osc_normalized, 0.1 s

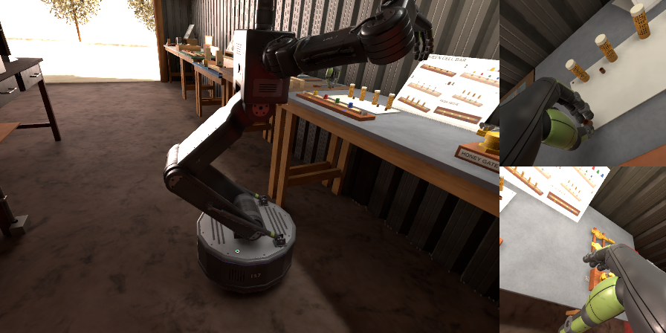R 408 -275 1095, 0 0 -100, 100 0 0, 96, tips 15 -12 123, 21 106 124, 4 106 125, -13 107 122, -28 104 102. L 509 326 898, 6 1 -100, -97 -22 -6, 5, tips 15 -36 124, 24 -55 125, 7 -57 125, -10 -40 63, -21 -39 57. Base. Camera -242 -1052 1132, 20 87 -45, 98 -20 5

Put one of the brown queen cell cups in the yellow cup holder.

[0.000, 0.000, 0.000, 0.000, 0.000, 0.000, -1.00, 0.000, 0.000, 0.000, 0.000, 0.000, 0.000, 0.000, 0.000, 0.000, 0.000, 0.000, 0.000, 0.000, 0.000, 0.000, -0.135, -0.043, 0.029, 0.000, 0.000, 0.000, 0.95, 0.000, 0.000, 0.000, 0.000, 0.000, 0.000, 0.000, 0.000, 0.000, 0.000, 0.000, 0.000, 0.000, 0.000, 0.000, 0.000, 0.000, 0.000]
